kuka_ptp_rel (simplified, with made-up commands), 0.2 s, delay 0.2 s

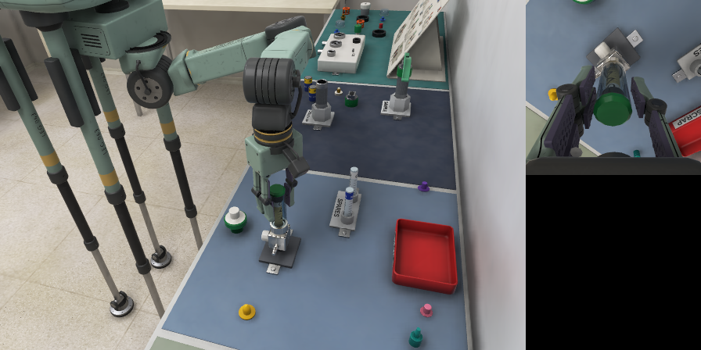R joints -24 104 77 98 74 100 -45, 670 -227 137, 0 0 -100, 53 85 0, 40. Torso joints 617. Camera 923 -732 654, -38 68 -62, 90 43 -7

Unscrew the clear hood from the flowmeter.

PTP_REL {A1 0.07, A2 -0.39, A3 0.08, A4 -0.02, A5 0.32, A6 -0.03, A7 22.82}
SET_torso({t1 1.6})
